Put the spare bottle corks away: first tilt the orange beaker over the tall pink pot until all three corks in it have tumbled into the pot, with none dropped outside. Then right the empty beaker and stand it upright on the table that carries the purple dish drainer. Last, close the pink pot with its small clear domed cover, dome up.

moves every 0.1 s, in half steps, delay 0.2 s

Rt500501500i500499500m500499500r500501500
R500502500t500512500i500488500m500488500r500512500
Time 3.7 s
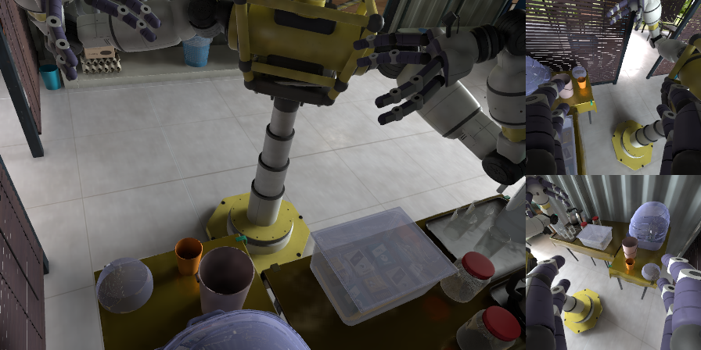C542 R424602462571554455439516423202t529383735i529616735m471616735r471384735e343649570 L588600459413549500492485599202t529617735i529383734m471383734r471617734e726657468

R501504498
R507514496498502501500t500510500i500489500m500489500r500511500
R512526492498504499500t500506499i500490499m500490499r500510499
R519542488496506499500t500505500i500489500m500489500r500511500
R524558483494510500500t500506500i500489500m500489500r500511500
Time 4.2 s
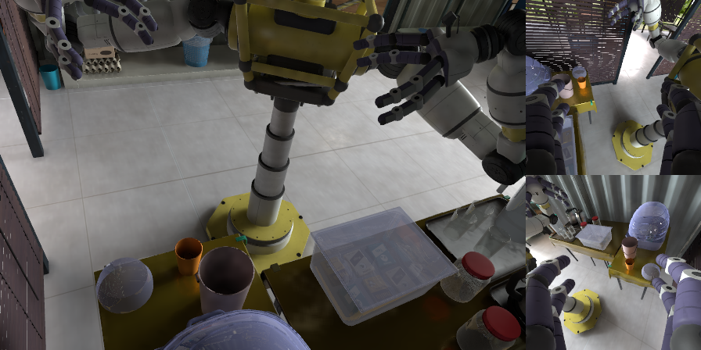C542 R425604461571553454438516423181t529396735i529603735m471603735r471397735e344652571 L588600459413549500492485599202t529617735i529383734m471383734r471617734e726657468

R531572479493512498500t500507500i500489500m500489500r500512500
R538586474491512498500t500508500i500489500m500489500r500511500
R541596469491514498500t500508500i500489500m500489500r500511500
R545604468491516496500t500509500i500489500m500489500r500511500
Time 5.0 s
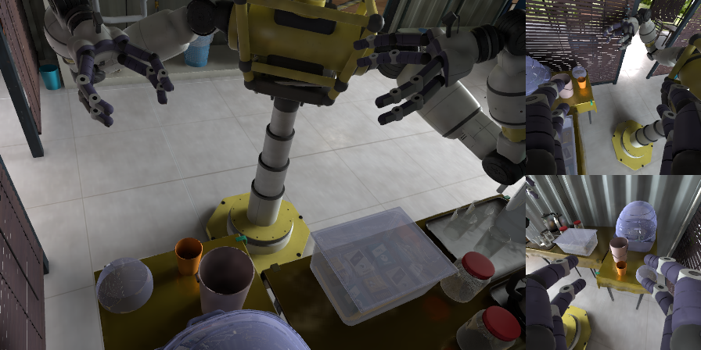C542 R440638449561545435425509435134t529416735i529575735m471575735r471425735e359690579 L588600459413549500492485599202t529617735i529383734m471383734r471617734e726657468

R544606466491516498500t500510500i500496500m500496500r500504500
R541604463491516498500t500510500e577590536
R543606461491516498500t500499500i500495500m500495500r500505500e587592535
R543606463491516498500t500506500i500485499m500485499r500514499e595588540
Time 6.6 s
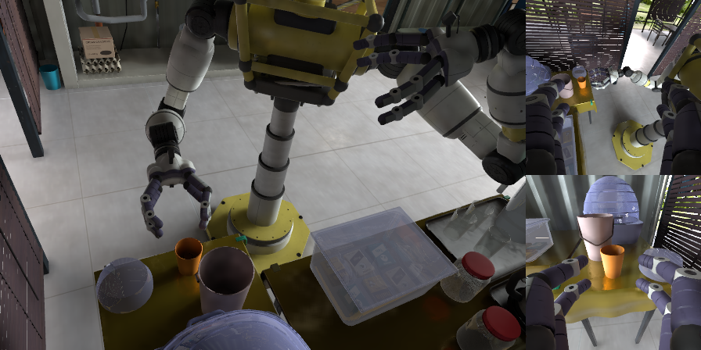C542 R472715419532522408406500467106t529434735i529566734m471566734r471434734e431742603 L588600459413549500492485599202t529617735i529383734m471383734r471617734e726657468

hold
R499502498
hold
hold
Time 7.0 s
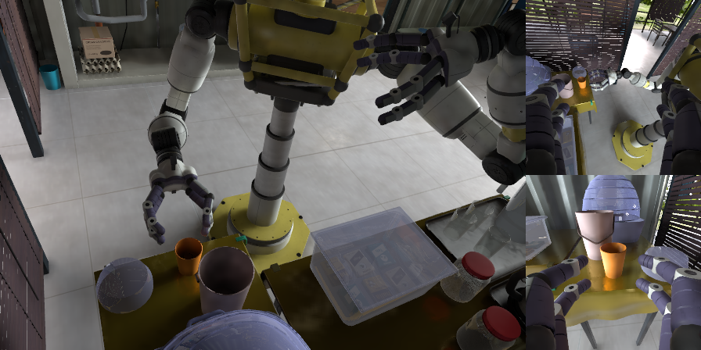C542 R473717417532522408406500467106t529434735i529566734m471566734r471434734e432743602 L588600459413549500492485599202t529617735i529383734m471383734r471617734e726657468

R501500498t500501500i500499500m500499500r500501500
R503500495t500505500i500495500m500495500r500505500
R504502491
R509506479t500505500i500495500m500495500r500505500
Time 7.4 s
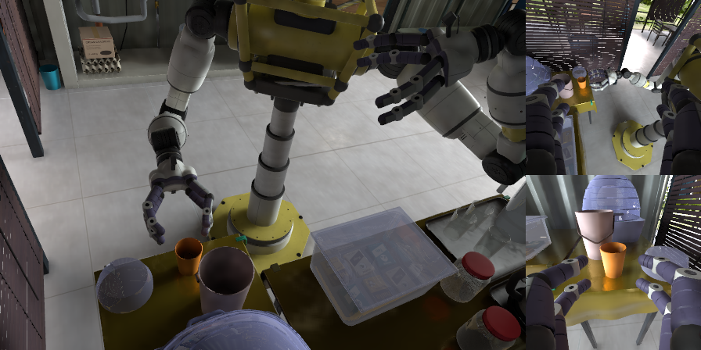C542 R473717416532523408406500467105t529435735i529565734m471565734r471435734e432743602 L588600459413549500492485599202t529617735i529383734m471383734r471617734e726657468

R512510468t500505500i500495500m500495500r500505500
R515512458t500505500i500495500m500495500r500505500
R516512456t500505500i500495500m500495500r500505500
R516512456t500505500i500495500m500495500r500505500
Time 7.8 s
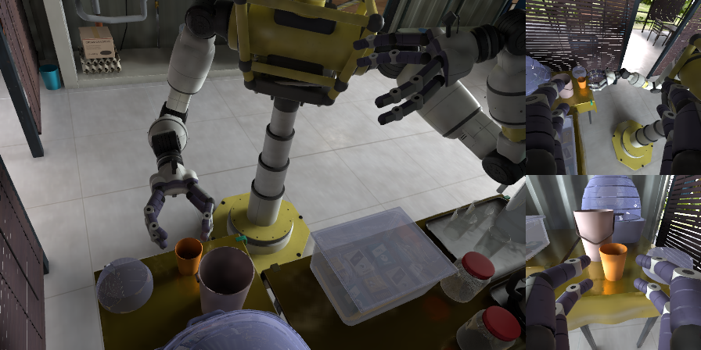C542 R475718411532523408406500467092t529441735i529559734m471559734r471441734e434744595 L588600459413549500492485599202t529617735i529383734m471383734r471617734e726657468

R515510458t500505500i500495500m500495500r500505500e524508462
R513508465t500505500i500495500m500495500r500505500
R509506474t500505500i500495500m500495500r500505500
R506504484t500506500i500495500m500495500r500505500
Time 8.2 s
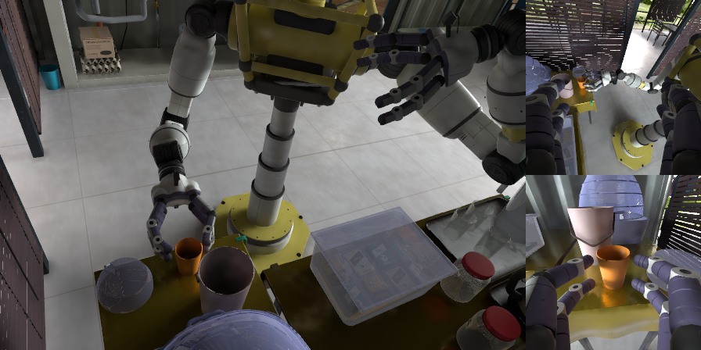C542 R478721402532522408406500467080t529448735i529553734m471553734r471446734e438745587 L588600459413549500492485599202t529617735i529383734m471383734r471617734e726657468

R504502491t500506500i500495500m500495500r500505500
Rt500506500i500495500m500495500r500505500
R499500498t500506500i500495500m500495500r500505500
Rt500500499i500501500m500495500r500505500
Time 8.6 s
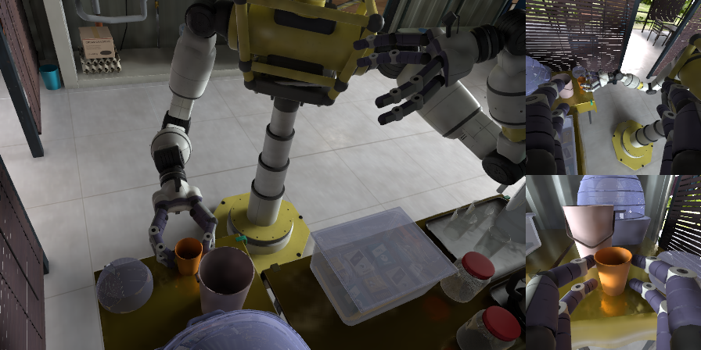C542 R480721398532523408406500467068t529454735i529548734m471548734r471452735e439746585 L588600459413549500492485599202t529617735i529383734m471383734r471617734e726657468

Rm500495500r500505500
Rm500495500r500505500
Ri500499500m500495500r500505500
Rt500499500m500500501r500505500
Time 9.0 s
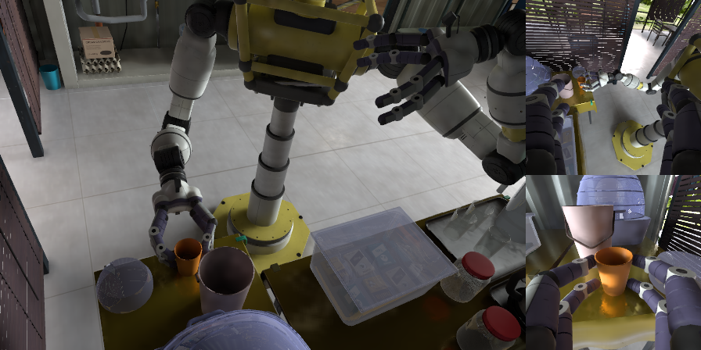C542 R480721398532523408406500467069t529455734i529549735m471542734r471458734e439746584 L588600459413549500492485599202t529617735i529383734m471383734r471617734e726657468

Rm500499500r500501500
Rt500503500i500494499m500494499r500505499
Rt500507499i500489498m500489497r500510497
Rt500509498i500487497m500487496r500512496
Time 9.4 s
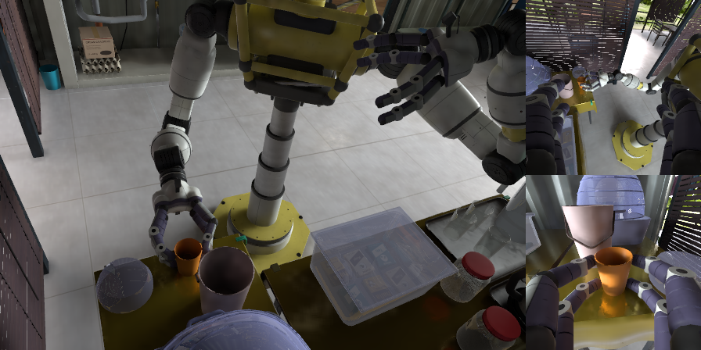C542 R480721398532523408406500467068t529454734i529548735m471541735r471460735e439746584 L588600459413549500492485599202t529617735i529383734m471383734r471617734e726657468

R500498500
R500494500r500512497
R500484500
R500472500
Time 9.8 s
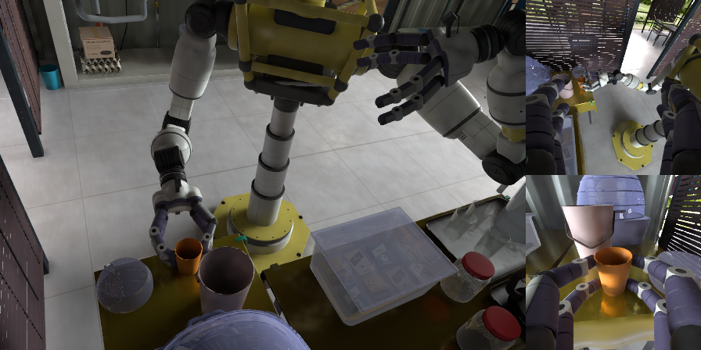C542 R480721398532523408406500467065t529456734i529546734m471539734r471461734e439746584 L588600459413549500492485599202t529617735i529383734m471383734r471617734e726657468

R502456499502498499500
R504440499504496499500
R508420498506496498500e492496442
R509408495508494498500e489492424
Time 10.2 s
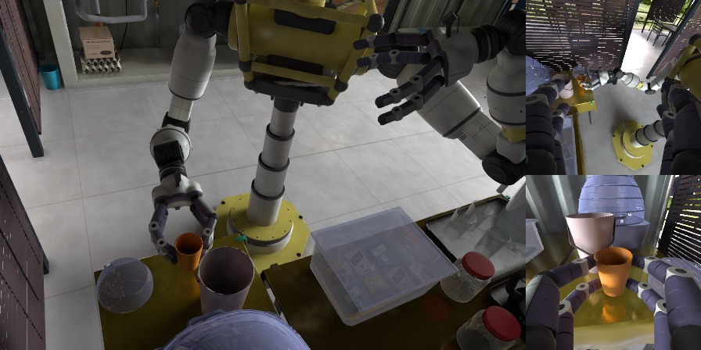C542 R480712398533523409406501466065t529456734i529546734m471539734r471461734e438745580 L588600459413549500492485599202t529617735i529383734m471383734r471617734e726657468

R513396494510490497500e477482405
R515392494513488496500e466472387
R518404491517484495500e460462376
R524412489519480494500e459452370
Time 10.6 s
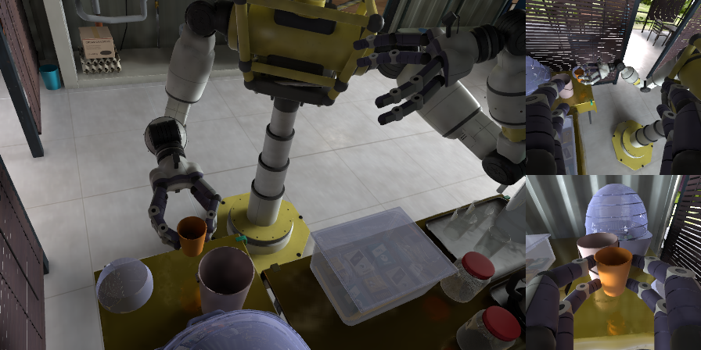C542 R483692398539529412408506461065t529456734i529546734m471539734r471461734e434742561 L588600459413549500492485599202t529617735i529383734m471383734r471617734e726657468

R529434485523478493500
R534448486527474492500
R539466483533470491500
R540480480535468490500e487434389
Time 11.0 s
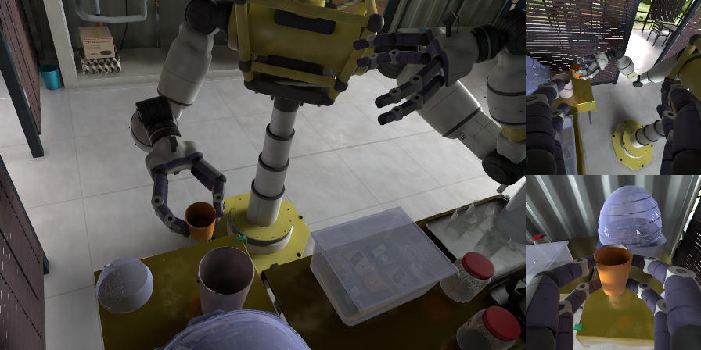C542 R489677396553540425415518450065t529456734i529546734m471539734r471461734e426731535 L588600459413549500492485599202t529617735i529383734m471383734r471617734e726657467

R542488480535468490500e502438398
R543492482535468490500e508440406
R537494483531472491500
R532492487525478493500
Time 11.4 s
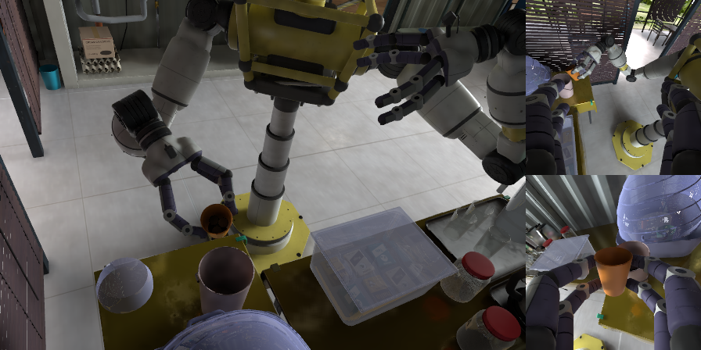C542 R499675393571551451431538439065t529456734i529546734m471539734r471461734e425718514 L588600459413549500492485599202t529617735i529383734m471383734r471617734e726657467

R523494491519484494500
R517494493513490496500
R509496495508494498500
R506496498
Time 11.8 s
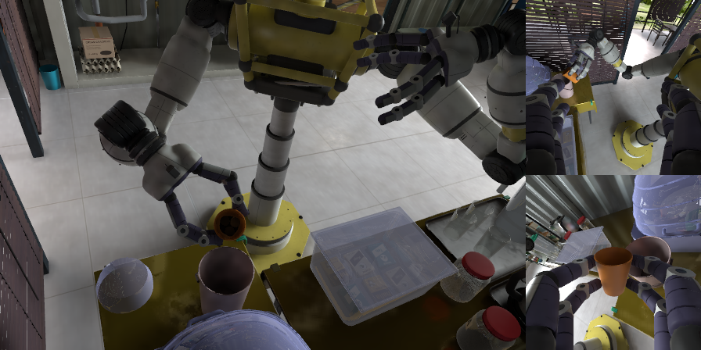C542 R504674392579553470442551437065t529456734i529546734m471539734r471461734e427710502 L588600459413549500492485599202t529617735i529383734m471383734r471617734e726657468

hold
hold
hold
R502502499502502499500
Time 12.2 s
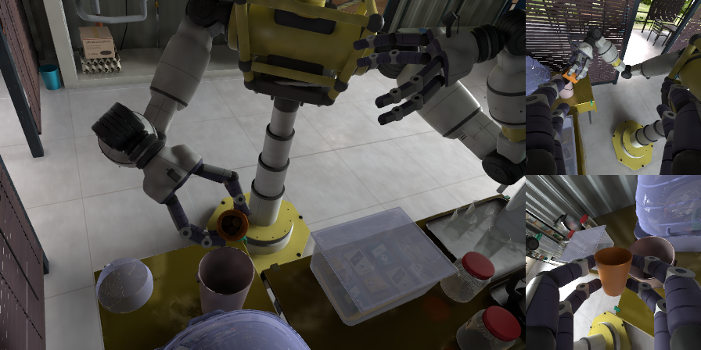C542 R505673391580553472443552437065t529456734i529546734m471539734r471461734e427709501 L588600459413549500492485599202t529617735i529383734m471383734r471617734e726657468

R502502499504504501500
R506502498510506499500
R508500500518510499500e514496490
R514502498526516497500
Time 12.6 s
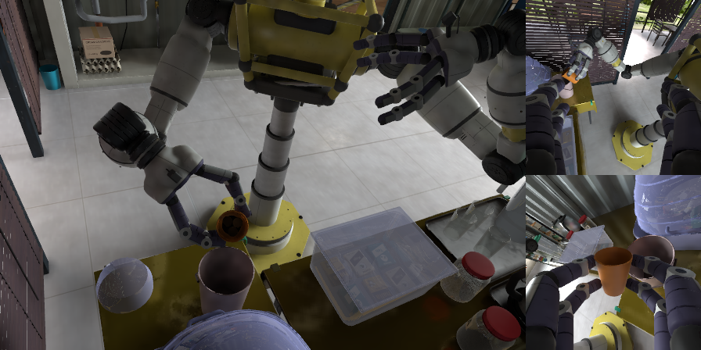C542 R506674391579554471441555441065t529456734i529546734m471539734r471461734e428709501 L588600459413549500492485599202t529617735i529383734m471383734r471617734e726657468

R518502497530520498500
R519500494534524496500
R519498493536526494500e489480484
R518496491537528491500e488480487
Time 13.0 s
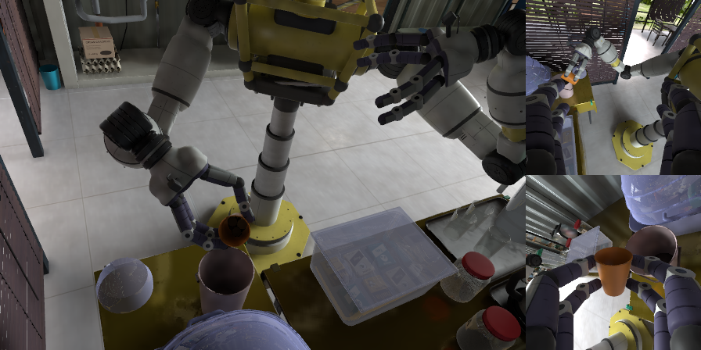C542 R509674391577558473436568464065t529456734i529546734m471539734r471461734e431707498 L588600459413549500492485599202t529617735i529383734m471383734r471617734e726657468

R515496487537528490500e506488486
R516494485536528488500e525496487
R516496483535528486500e530500489
R512492484533526484500e529502492
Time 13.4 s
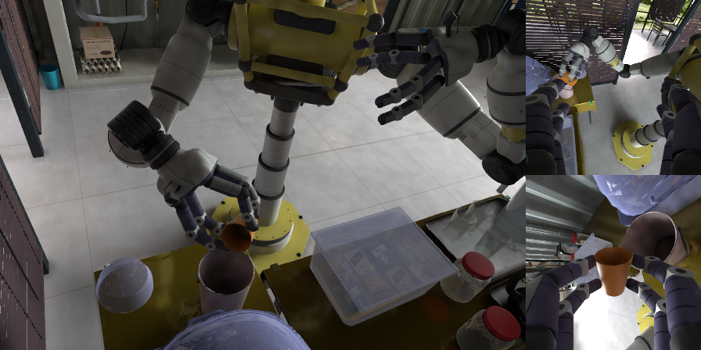C542 R513674388576560473438578498065t529456734i529546734m471539734r471461734e432704494 L588600459413549500492485599202t529617735i529383734m471383734r471617734e726657467

R508494485530524483500e526504495
R506496484527522484500e524506497
R504496484523520485500
R502492487521518486500
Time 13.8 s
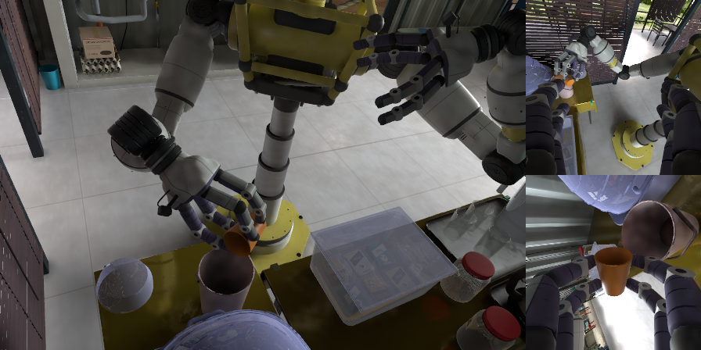C542 R515672384578556473450582528065t529456734i529546734m471539734r471461734e438705493 L588600459413549500492485599202t529617735i529383734m471383734r471617734e726657467

R501494487519516486500
R499494488518516484500
R499494488518514484500
R498494486516512485500e521508502
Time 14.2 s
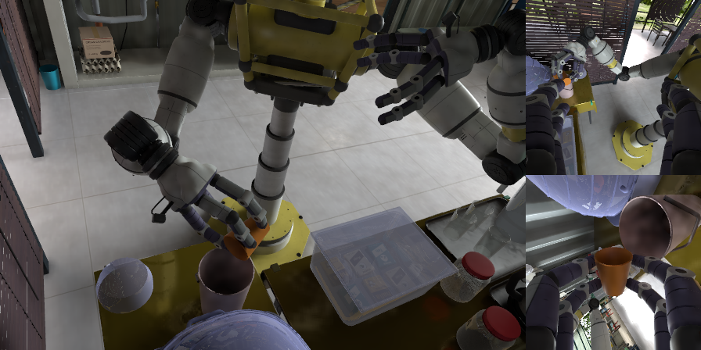C542 R515671382581552472464581547065t529456734i529546734m471539734r471461734e442706493 L588600459413549500492485599202t529617735i529383734m471383734r471617734e726657468

R496494487518514482500e524508504
R494496487518514482500e520510505
R492494488518512482500
R492496488516510483500
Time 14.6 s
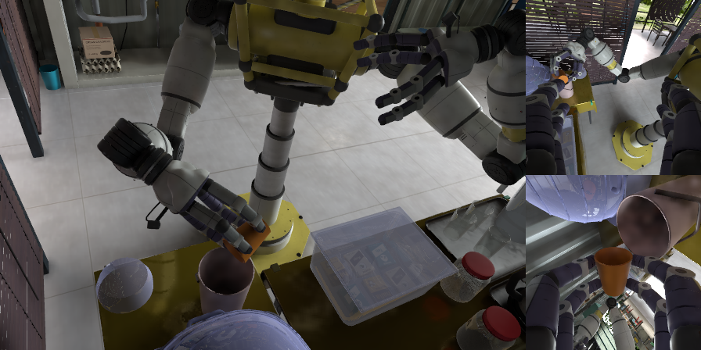C542 R514669379584545471480577560065t529456734i529546734m471539734r471461734e446707493 L588600459413549500492485599202t529617735i529383734m471383734r471617734e726657468

R492494488514510484500
R493496490513508486500
R494496493509506489500
R496498495504504493500
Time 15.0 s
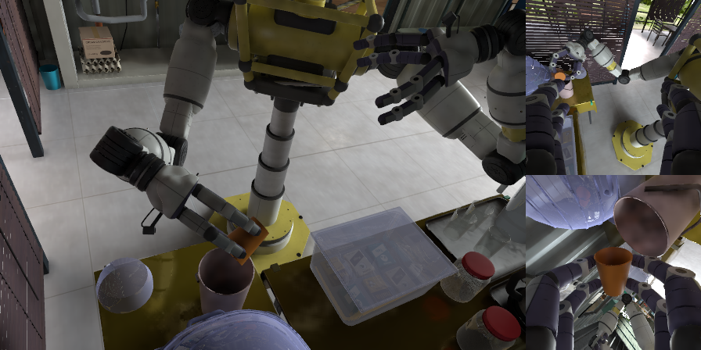C542 R513668376587538470493571570065t529456734i529546734m471539734r471461734e448709494 L588600459413549500492485599202t529617735i529383734m471383734r471617734e726657468

R499498498501502498500
hold
R500500500500502500500
hold
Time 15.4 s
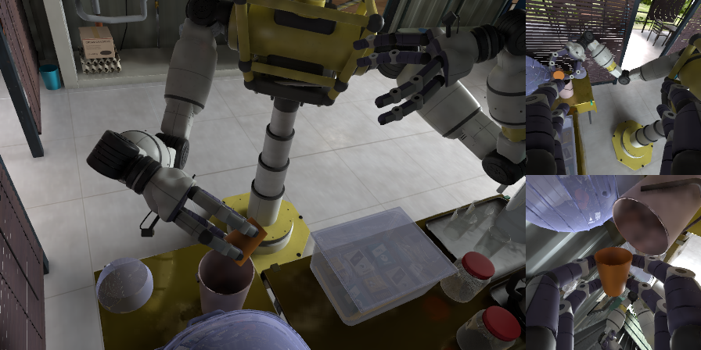C542 R512667375588536469497570571065t529456734i529546734m471539734r471461734e449709494 L588600459413549500492485599202t529617735i529383734m471383734r471617734e726657468

hold
R500498500502500499500
R499500498503500497500
R497500497505500495500
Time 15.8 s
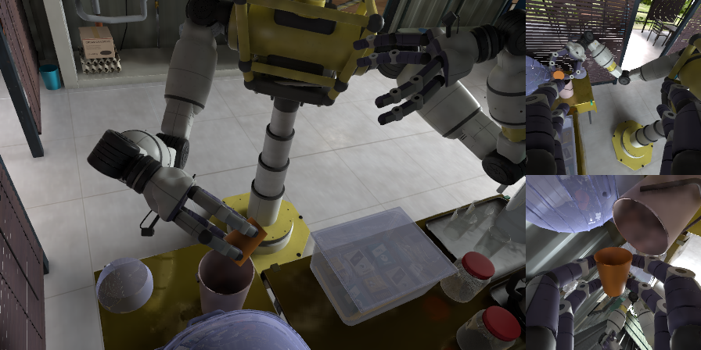C542 R512667375588535468498570572065t529456734i529546734m471539734r471461734e449710495 L588600459413549500492485599202t529617735i529383734m471383734r471617734e726657468

R495500495507502490500
R490500493511504487500e516506504
R489502491513504482500
R489502491515506479500m500490498r500511497
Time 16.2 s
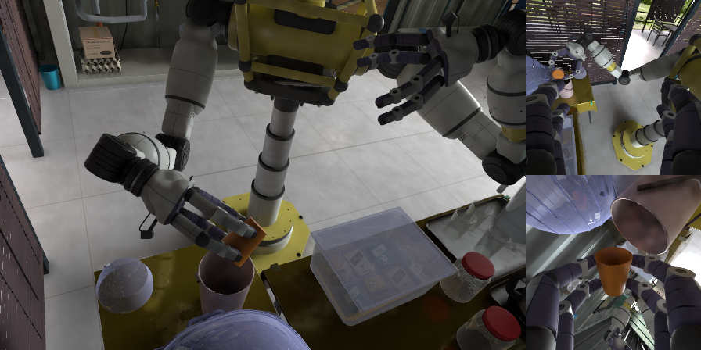C542 R511667375590531469503566575065t529456734i529546734m471539734r471461734e451710495 L588600459413549500492485599202t529617735i529383734m471383734r471617734e726657468

R487502489515506479500
R487500491515506479500
R489500491515506481500
R491502492513506486500
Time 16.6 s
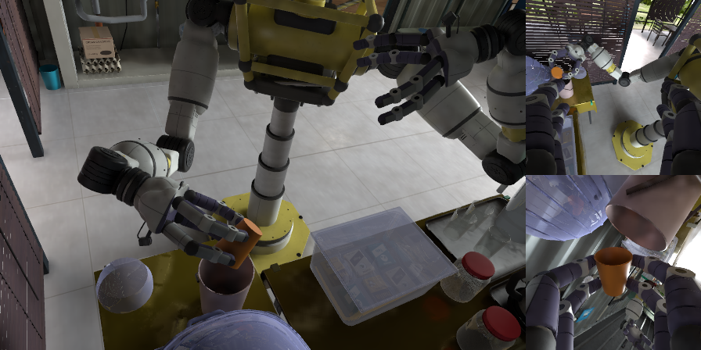C542 R508667372593520469516555582065t529456734i529546734m471540734r471461734e454712496 L588600459413549500492485599202t529617735i529383734m471383734r471617734e726657468

R495500495507504490500
R497500497504502493500
hold
hold
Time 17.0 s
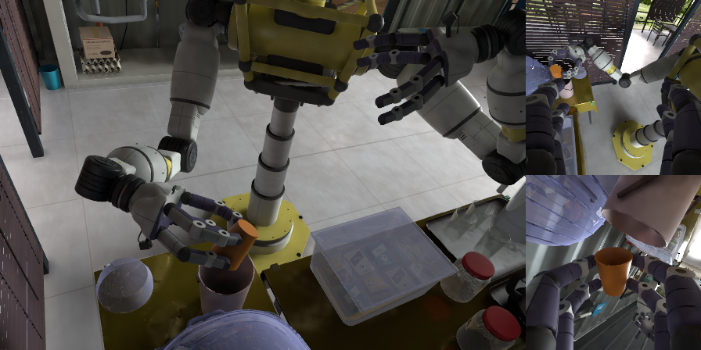C542 R507666371593514467523548585065t529456734i529546734m471540734r471461734e456713497 L588600459413549500492485599202t529617735i529383734m471383734r471617734e726657468

hold
hold
R499500502497500503500
R497498505492500509500
R495496510489500513500e492498500
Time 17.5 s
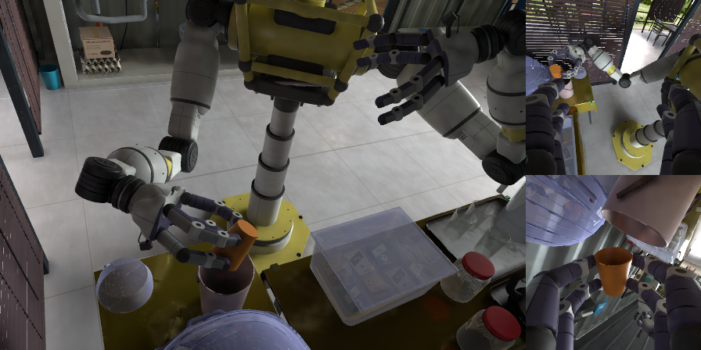C542 R507666371593514467523548585065t529456734i529546734m471540734r471461734e456713498 L588600459413549500492485599202t529617735i529383734m471383734r471617734e726657468

R493496512483498520500e485498500
R492494517476498524500e475498501
R489494520470496532500e466500504
R486492525464496535500e460500507
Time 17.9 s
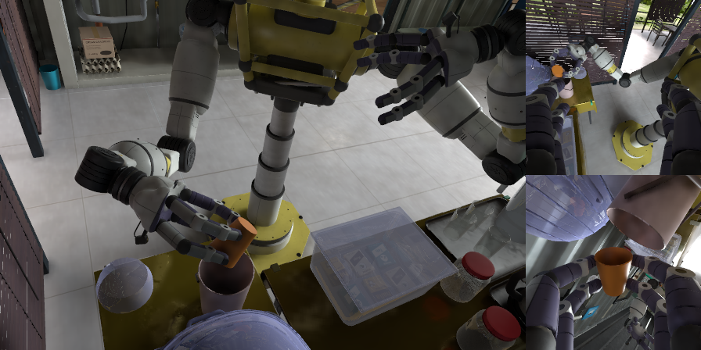C542 R506666374591523465515562578065t529456734i529546734m471540734r471461734e452713498 L588600459413549500492485599202t529617735i529383734m471383734r471617734e726657468

R487494527463496538500e457500510
R487494529461496538500e456502513
R487494529462496540500e456504515
R487496529462494540500e457504517
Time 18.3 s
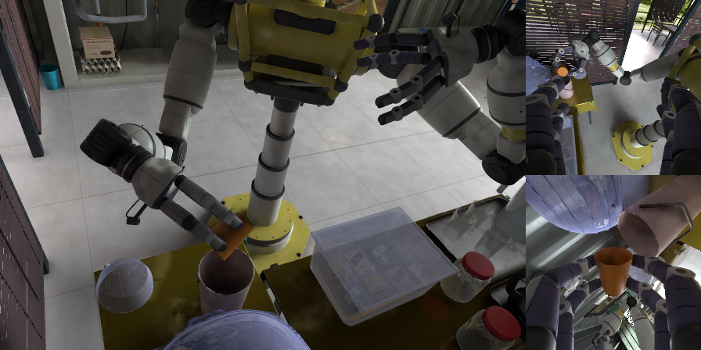C542 R503665379583537458492582557065t529456734i529546734m471540734r471461734e444714501 L588600459413549500492485599202t529617735i529383734m471383734r471617734e726657468

R487496529460494541500e456504521
R485498529461494538500e455508525
R488498530461494538500e456510527
R488500530461494538500e455510532
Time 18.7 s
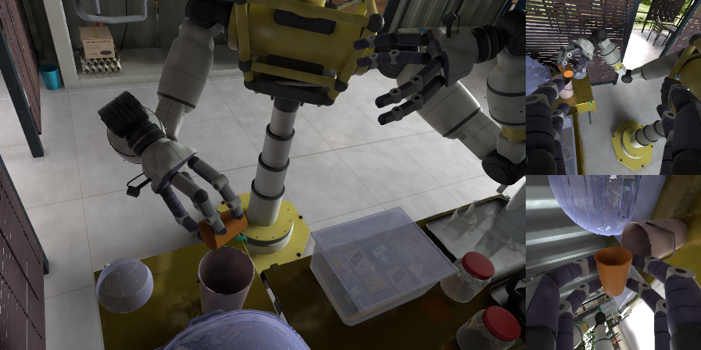C542 R499665385570547447464588531065t529456734i529546734m471540734r471461734e434715505 L588600459413549500492485599202t529617735i529383734m471383734r471617734e726657468

R488498530461494538500e454510536
R488500530461494538500e453512538
R488502530461496538500e454514544
R488504530461496538500e454516551
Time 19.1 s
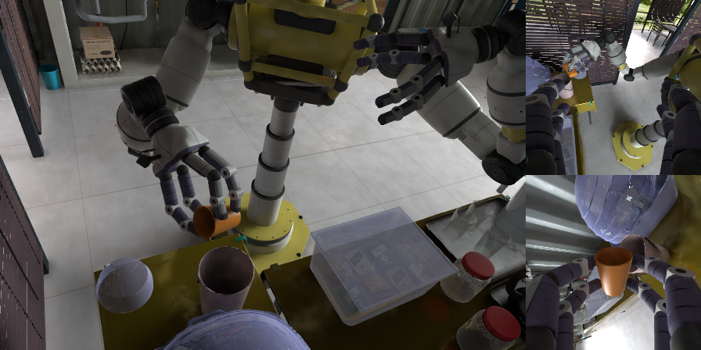C542 R496665391555549433434575501065t529456734i529546734m471540734r471461734e424717513 L588600459413549500492485599202t529617735i529383734m471383734r471617734e726657468

R487512529462494536500
R489526526464494535500
R488546524466496533500
R491564526467496530500
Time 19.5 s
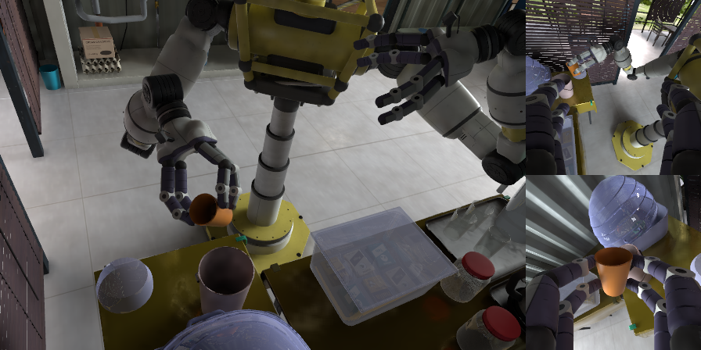C542 R493668396545545423418554484065t529456734i529546734m471540734r471461734e415721525 L588600459413549500492485599202t529617735i529383734m471383734r471617734e726657468

R490582524468496528500
R490598522470498525500
R491614521474498524500
R493616519475498522500
